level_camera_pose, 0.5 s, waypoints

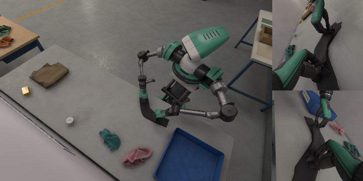R 134 1124 670, 0 100 -2, 19 -2 -98, 1, tips 17 42 122, 21 58 125, 4 57 125, -13 53 122, -27 55 109. L 246 1121 502, -2 100 -5, 96 0 -28, 2, tips 15 -42 122, 21 -59 125, 4 -59 124, -12 -55 121, -27 -58 109. Base. Camera 1161, 4 82 57, 100 -5 0
R533781417500600498519498402001t500500500i500500500m500500500r500500500l500500500 L561780375498600495596500472002t500500500i500500500m500500500r500500500l500500500 B500500500

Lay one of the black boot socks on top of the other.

R535785418500600498519498402000t500508497i500494498m500497499 L563785376498600495596500472000t501492497i500506498m500502499
